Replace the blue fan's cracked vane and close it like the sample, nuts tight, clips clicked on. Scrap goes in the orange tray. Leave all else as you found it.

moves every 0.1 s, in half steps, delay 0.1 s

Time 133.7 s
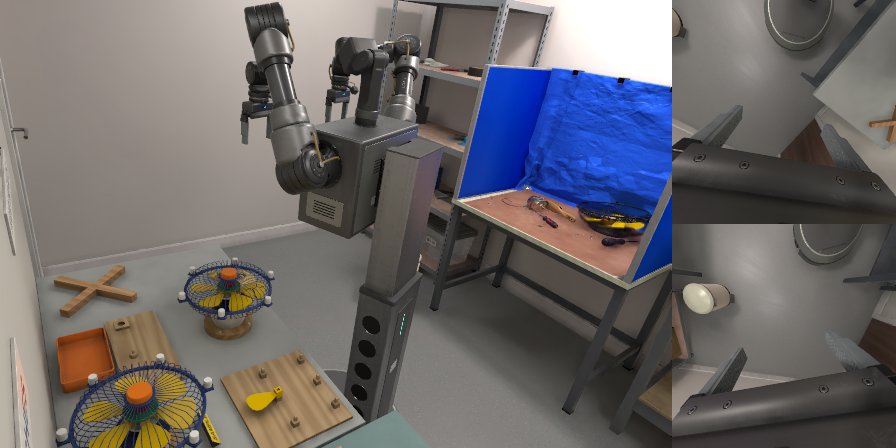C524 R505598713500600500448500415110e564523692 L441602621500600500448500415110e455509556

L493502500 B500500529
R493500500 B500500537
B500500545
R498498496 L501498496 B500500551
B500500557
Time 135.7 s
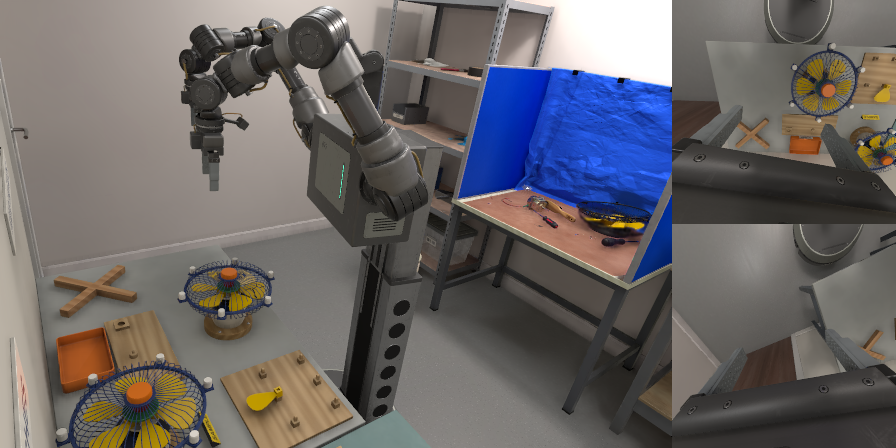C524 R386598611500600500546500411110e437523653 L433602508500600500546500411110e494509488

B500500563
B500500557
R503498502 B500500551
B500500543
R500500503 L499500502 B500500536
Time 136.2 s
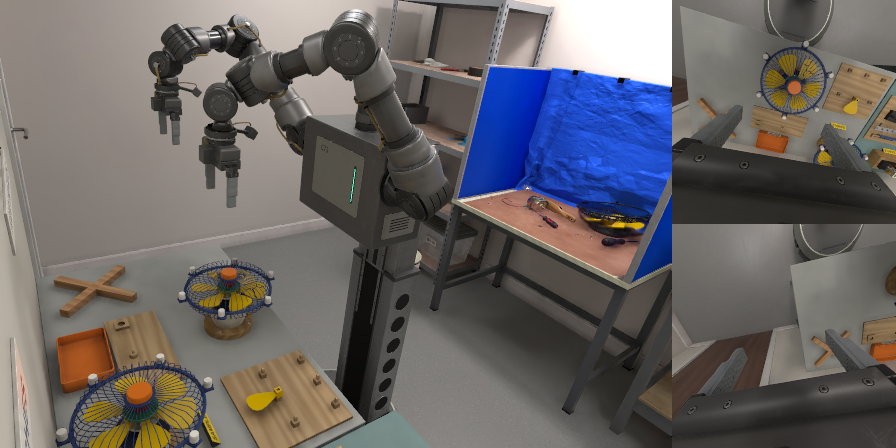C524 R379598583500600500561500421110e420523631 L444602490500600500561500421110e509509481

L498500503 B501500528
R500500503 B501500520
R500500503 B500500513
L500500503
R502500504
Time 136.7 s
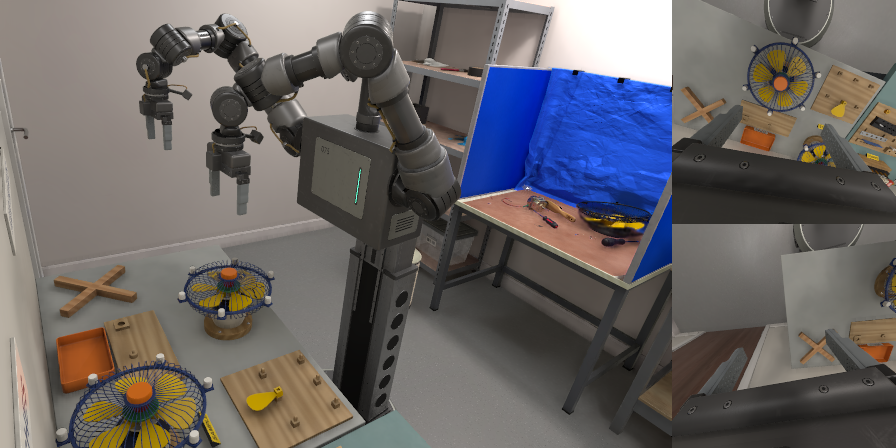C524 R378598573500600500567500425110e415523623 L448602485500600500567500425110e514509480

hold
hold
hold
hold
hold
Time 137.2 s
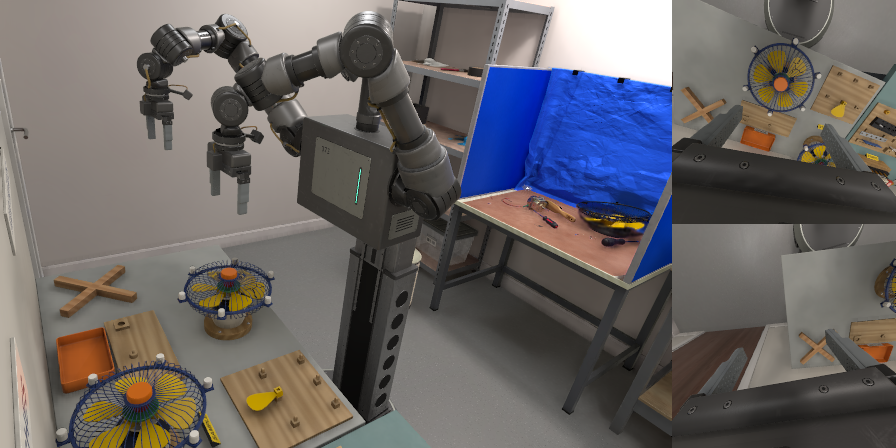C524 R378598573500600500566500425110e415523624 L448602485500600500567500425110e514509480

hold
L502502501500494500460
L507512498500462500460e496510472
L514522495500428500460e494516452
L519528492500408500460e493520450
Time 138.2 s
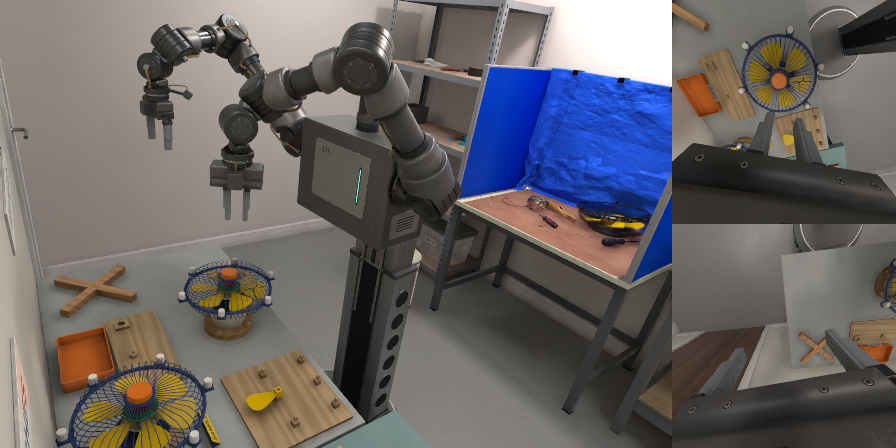C524 R378598573500600500566500425110e415523624 L454612483500600500594500534028e512516464

L518530493500402500500e495522464
L518532493500402500500e496524466
L518528493500404500500
L519528495500404500500
L519530495500404500500
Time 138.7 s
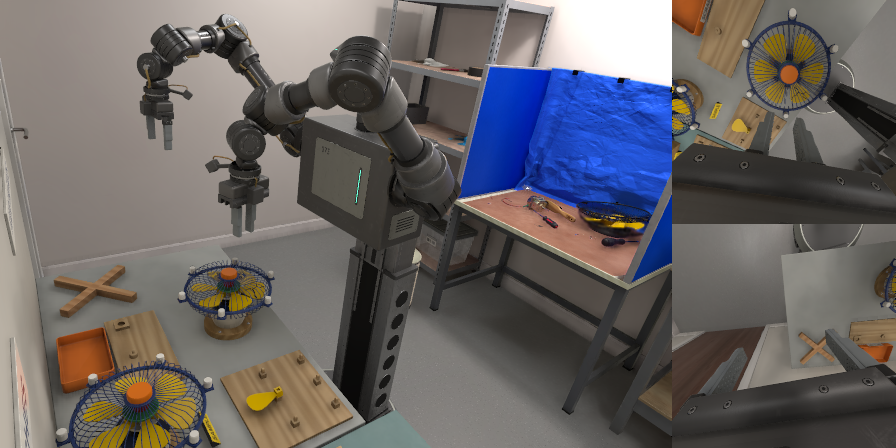C524 R378598573500600500566500425110e415523624 L458619482500600500544500590028e511522455

L518530493500402500500
L518530493500402500500e495522474
L518528493500404500500e497520478
L518530496500404500500e495524476
L518528496500404500500e497526475
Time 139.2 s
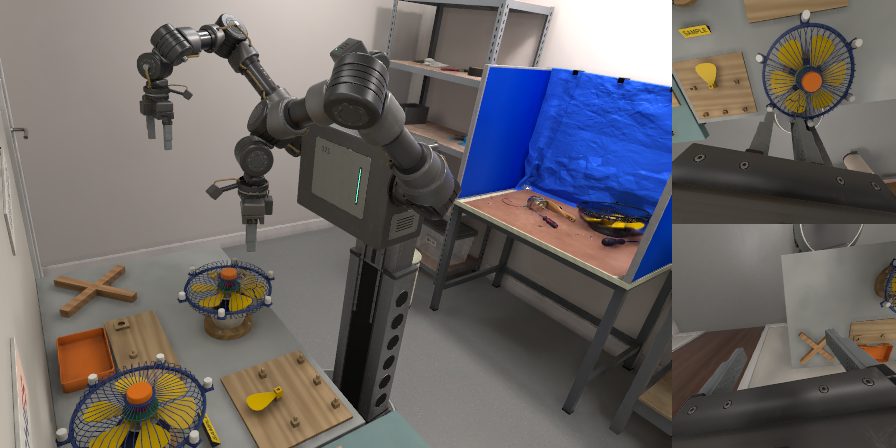C524 R378598573500600500567500425110e415523624 L463627480500600500461500592028e510529448

L519530495500402500500e495526476
L518530493500402500500
L518530493500404500500
L518528493500404500500
L518530496500404500500e496524482
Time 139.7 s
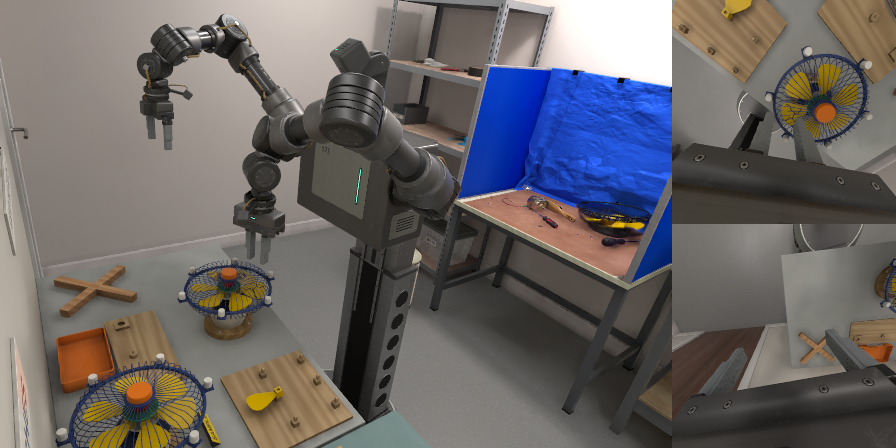C524 R378598573500600500566500425110e415523624 L468635479500600500403500522028e509536442

L516530495500402500500e495524484
L516530495500402500500e495526484
L516532495501402498500e495528484
L514532495501404498500
L511532496500402500500
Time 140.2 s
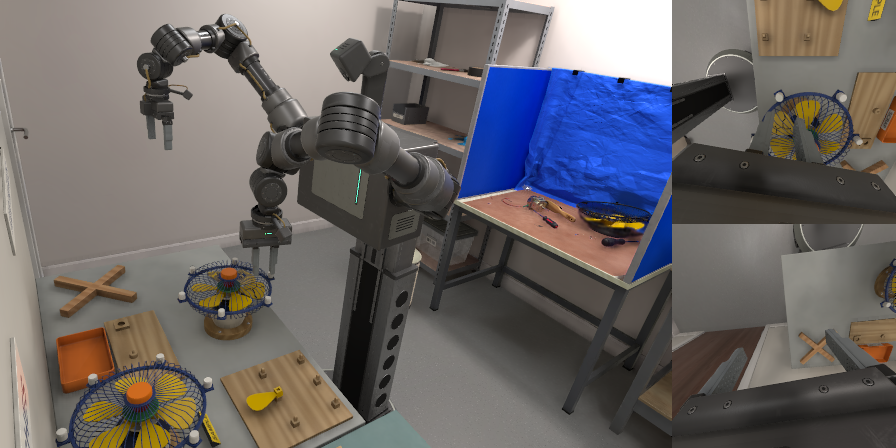C524 R378598573500600500566500425110e415523624 L471643477500600500415500448028e508543437

L507530498500406500500
L506528499500416500500
L502518501500446500500
Le496500502
L500502500
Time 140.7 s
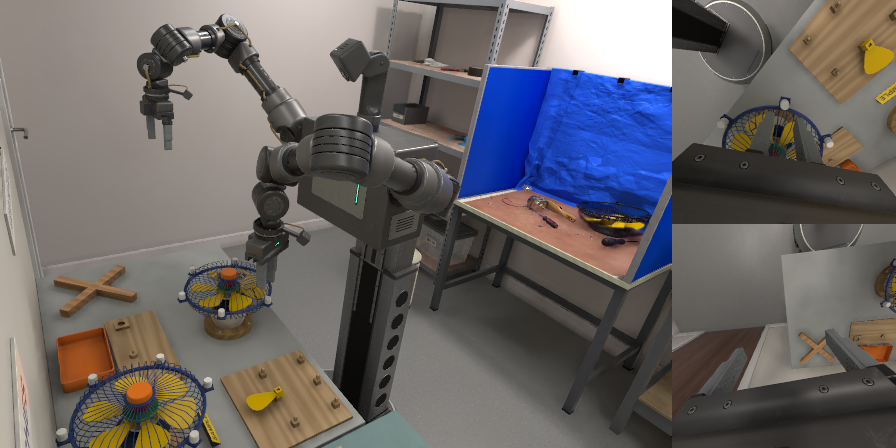C524 R378598573500600500566500425110e415523624 L472648477500600500457500410028e506549435

hold
hold
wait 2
R500500503498500499500
R503500510497498498500
R504502518494498498500
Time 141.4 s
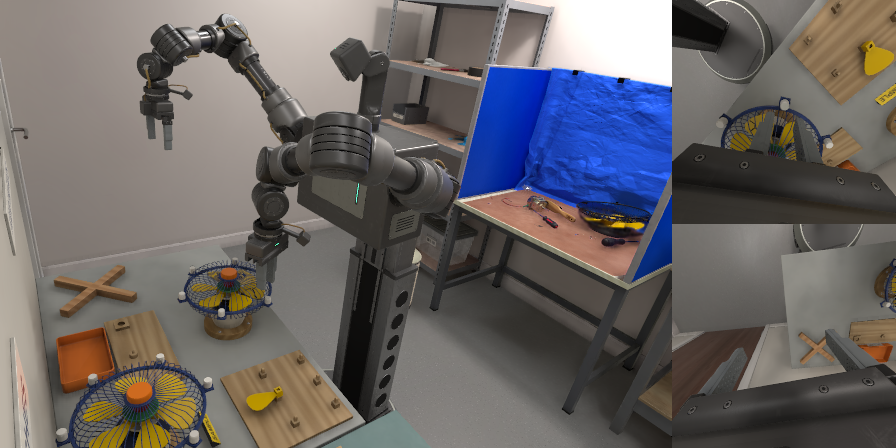C524 R378598573501600499567499425110e415523625 L472649477500600500457500410028e506548435

R505502524492496497500
R505504529489494494500
R508508532488492493500e509522550
R512512534483490492500e512528557
R513516535482488491500e511536564
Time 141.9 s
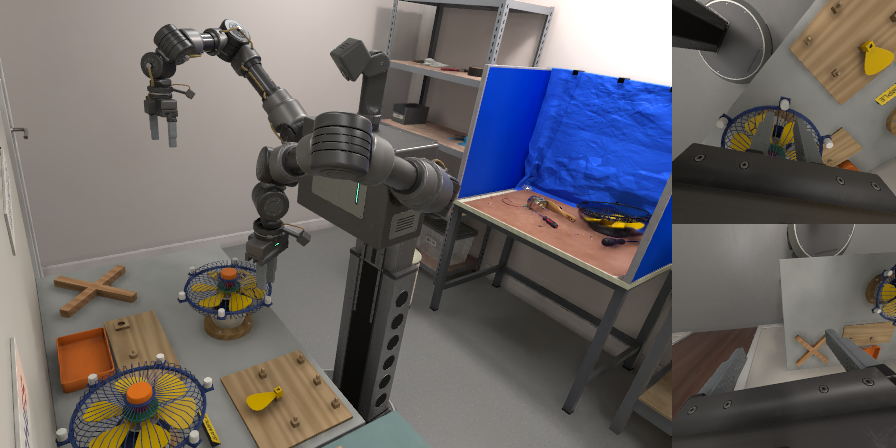C524 R379600580505599491570490429110e417528637 L472649477500600500457500410028e506548435

R519520535477486490500e508546569
R522526530473482489500e508558572
R525532524470478490500e506568570
R529536515467476490500e503578565
R532540504465474490500e499588560
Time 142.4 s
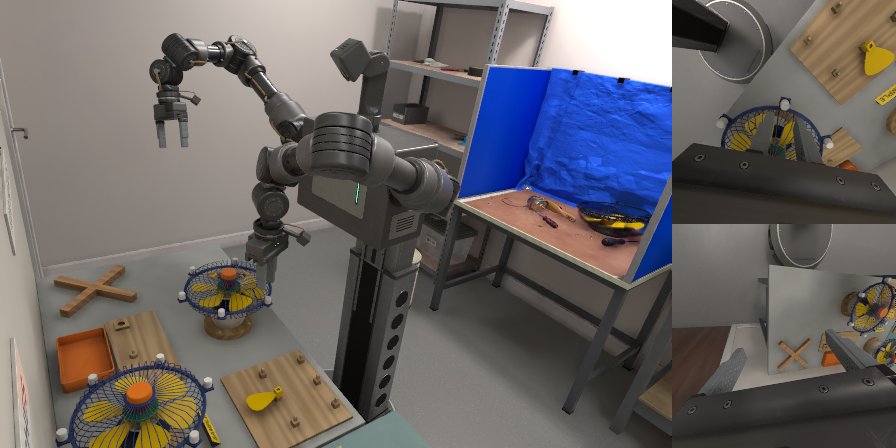C524 R384606588517594470578469446110e419544655 L472648477500600500457500410028e506548435

R530546493462474491500e495598552
R530550480462474491500
R529552469463474492500
R526554457465476493500
R524556443466478494500e472608496
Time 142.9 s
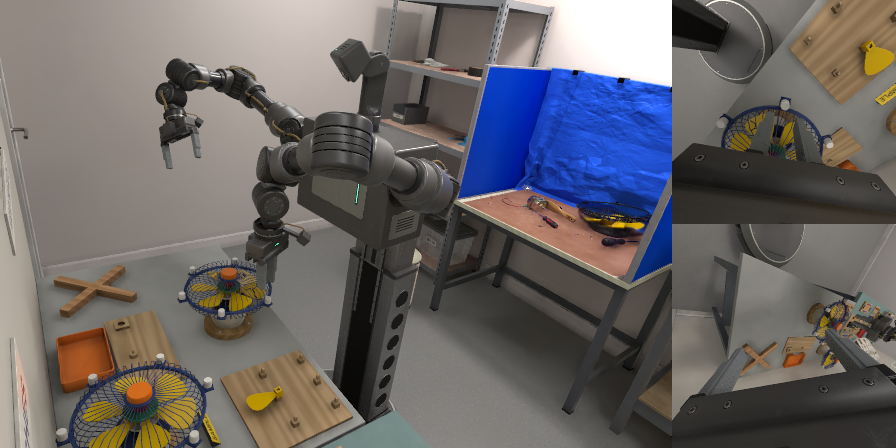C524 R392620582535576445584448482110e415571664 L472648477500600500457500410028e506548435

R525556428469478494500e465608480
R526554417472478494500e458602466
R527550405476478495500e453592449
R533540392478474499500e445580430
R542532383482470501500e445568415
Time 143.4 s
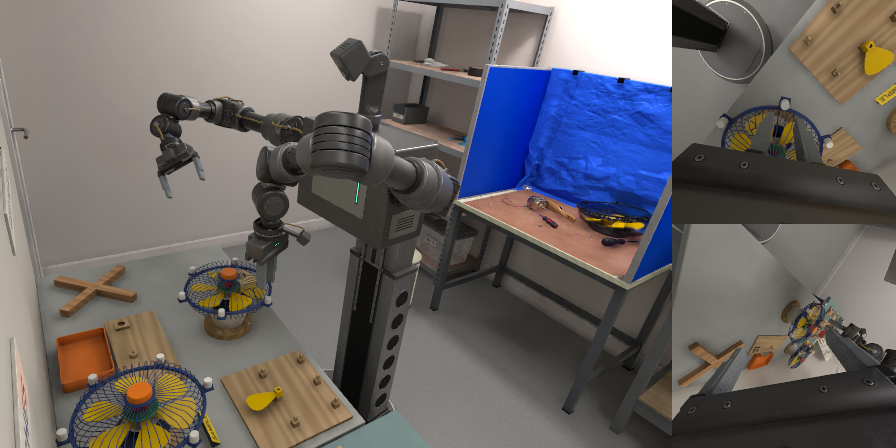C524 R400633560551560438582444513110e404596653 L472649477500600500457500410028e506549435

R550524382483468502500e443548406
R555516383485464506500e445532395
R558508385487462513500e446514386
R561504391491462515500e450498378
R565500399493462520500e455478377
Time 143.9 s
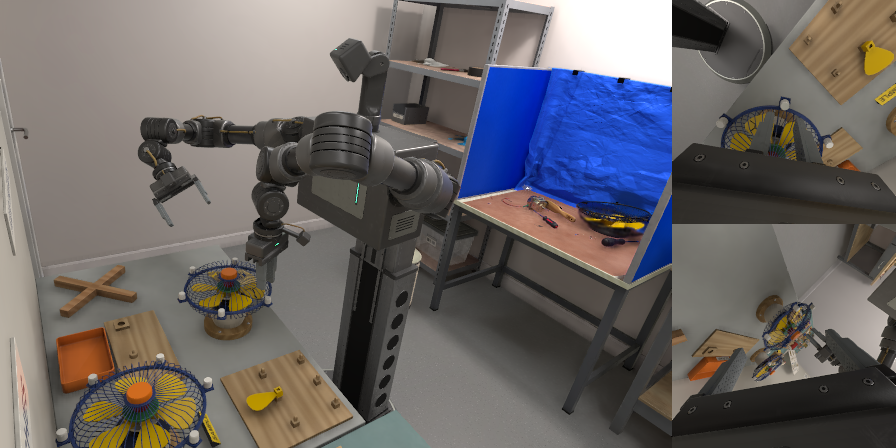C524 R412637533564556448577452542110e390603625 L472648477500600500457500410028e506548435

R565498409496462525500e462462375
R561498421499462527500e471446377
R554500430500462530500e480430381
R545500441503464532500e491422384
R535500454503468535500e504414397
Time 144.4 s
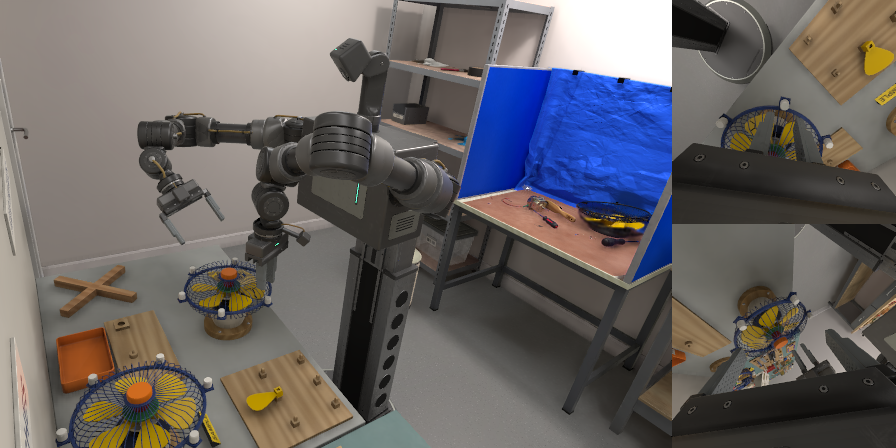C524 R428637511563572471565471570110e384589594 L472649477500600500457500410028e506549435

R525502464505470536500e509412406
R514504473506472538500e519410413
R501500478506476538500e527408422
R492500484506478538500e532410432
R485496486506482538500e536414440
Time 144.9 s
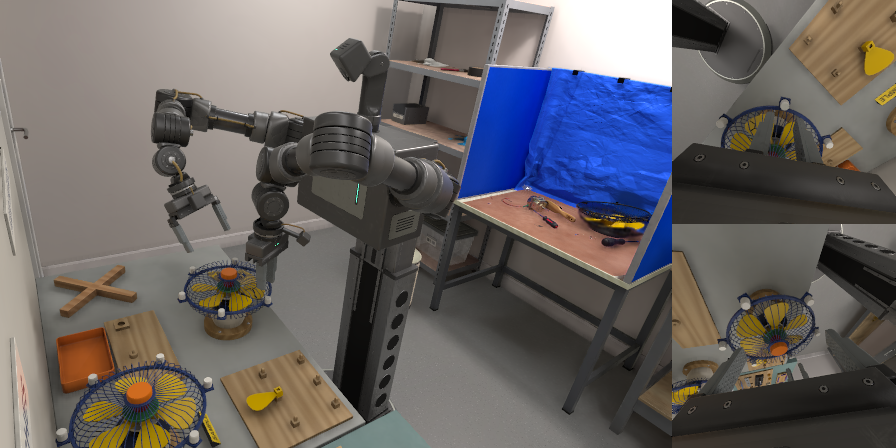C524 R431638504541590488554486583110e389566573 L472648477500600500457500410028e506548435

R479494491508484536500e540416448
R474492495507486533500e541424456
R470490497507488530500e541432463
R471488498506490528500e539442469
R473486499505492524500e537448475
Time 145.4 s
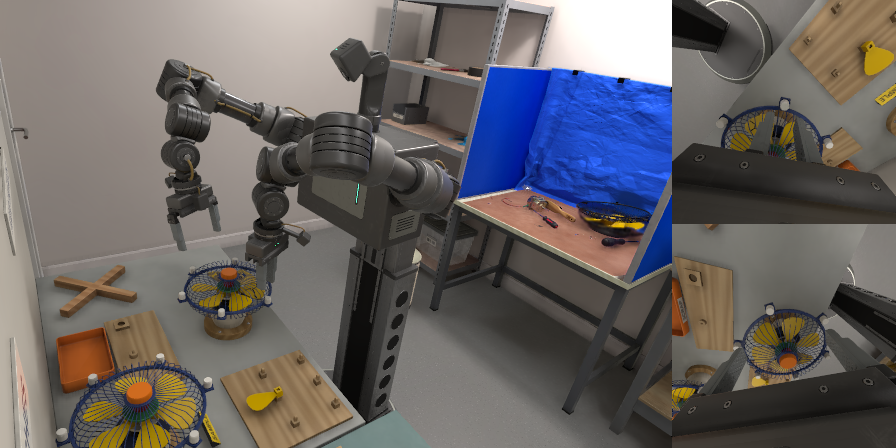C524 R425636502517599497547495588110e399548562 L472649477500600500457500410028e506548435

R476488499504494521500e530458480
R480488500502496517500e525466487
R484492501502496514500e520476490
R489494501501498508500e513484493
R494496501
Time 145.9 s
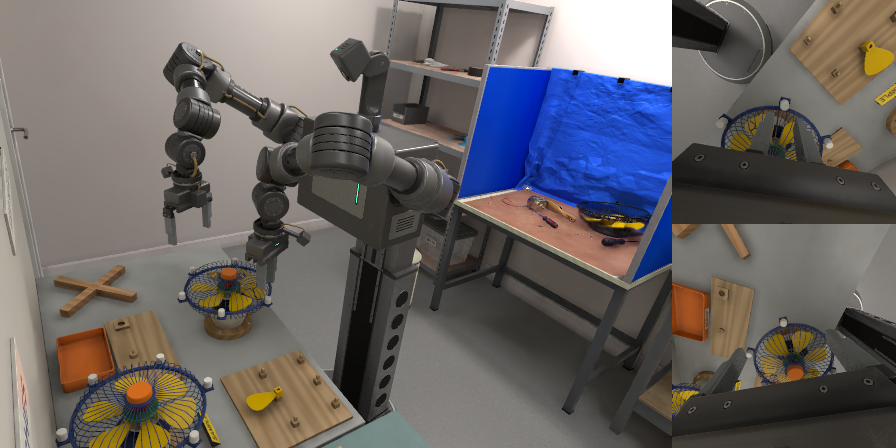C524 R420633502501600500543500590110e405540559 L472648477500600500457500410028e506548435

R497498500500500503500
hold
R500500500500500500500
hold
R500502500500500500460
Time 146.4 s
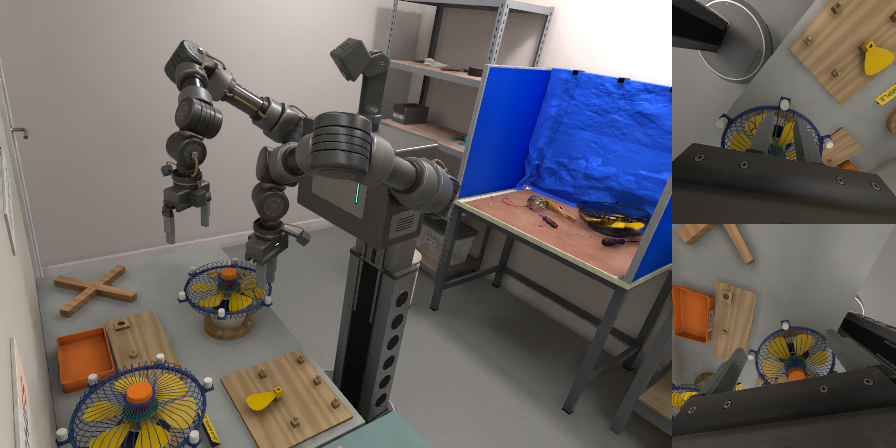C524 R419633502500600500543500590110e406539558 L472649477500600500457500410028e506548435

R503520500500500500460 L506508499
R506542499500500500460 L511516496
R508570499500500500460 L511528496
R510588497500500500460 L505536496
R507590498500500500460 L501538498
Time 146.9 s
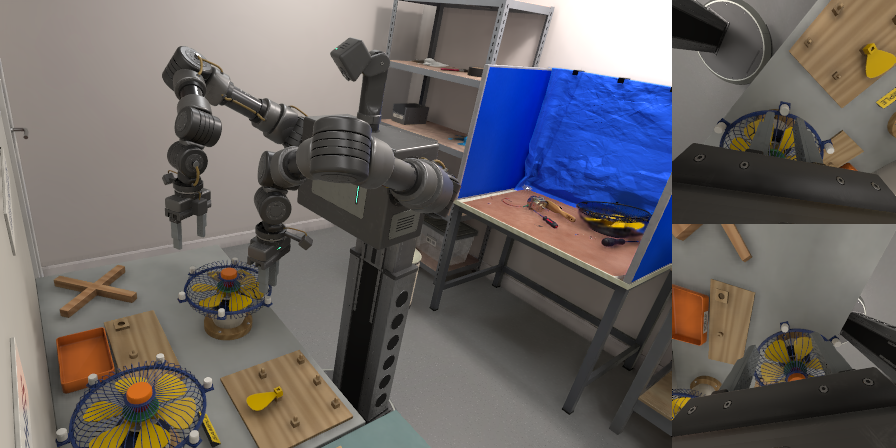C524 R421646502500600500543500590056e403548554 L474654477500600500457500410028e505552434

R504578498500500500472e490550477 L500532500
R502556501e495534484 L500522500
R502536501 L502514501
R502518501 L502508501
R502510501 L502506501
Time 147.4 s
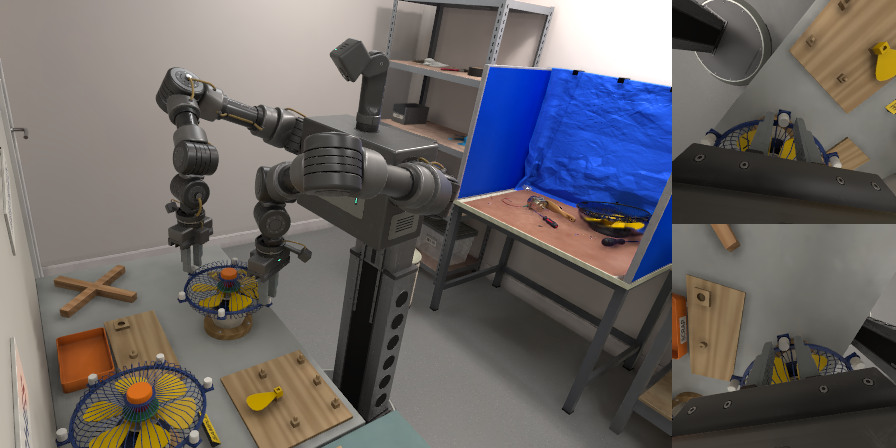C524 R421659502500600500543500590028e401557550 L474659477500600500457500410028e503557434

R500504500
hold
hold
R502500501500500500472 L501500498500500500472
hold
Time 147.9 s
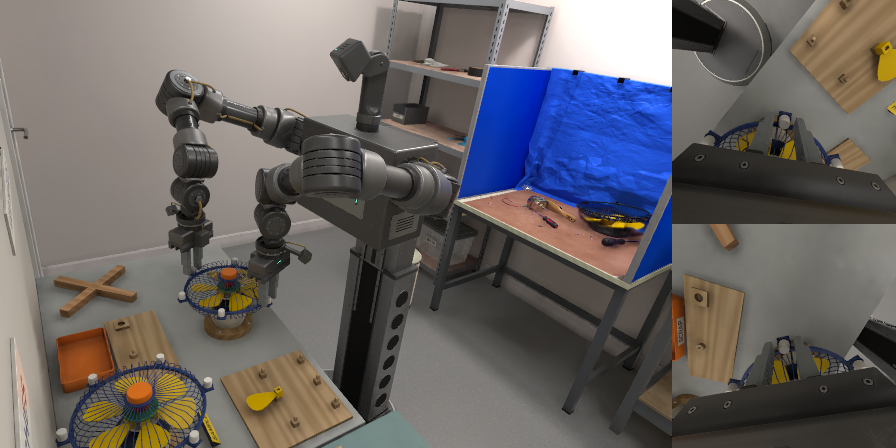C524 R421660502500600500543500590028e401557550 L474660477500600500457500410028e503557433

R500500500 L500500500
hold
hold
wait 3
R500488500 L500490500
R500478500 L500480500
